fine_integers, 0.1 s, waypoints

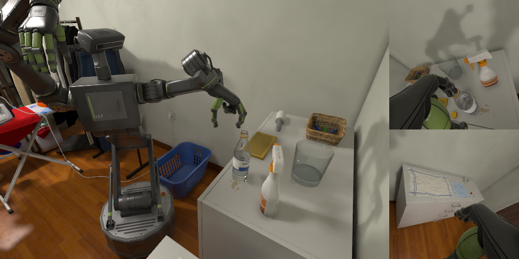R 427 9 467, 0 0 -100, 100 0 0, 96, tips 15 -12 123, 21 106 124, 4 106 125, -13 107 122, -28 104 102. L 470 475 250, 11 -1 -99, -22 -97 -1, 60, tips 15 -9 124, 24 -84 125, 6 -84 125, -10 -40 67, -22 -39 60. Camera 1033 276 562, -86 13 -49, 17 99 -3
42677,861,46672,22210,22213,-12,9600,1492,-1202,12307,2112,10563,12425,394,10632,12533,-1256,10667,12163,-2816,10435,10224,47021,47476,24979,31152,-3560,1806,5961,1516,-944,12428,2365,-8405,12549,639,-8406,12520,-991,-4001,6659,-2162,-3905,6005

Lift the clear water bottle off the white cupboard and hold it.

42593,945,46699,22206,22213,13,9600,1492,-1200,12307,2112,10562,12425,393,10631,12533,-1256,10666,12164,-2816,10434,10224,46703,49761,26051,31270,-3577,914,5957,1529,-922,12418,2367,-8419,12549,649,-8458,12485,-1000,-4005,6693,-2143,-3906,6012
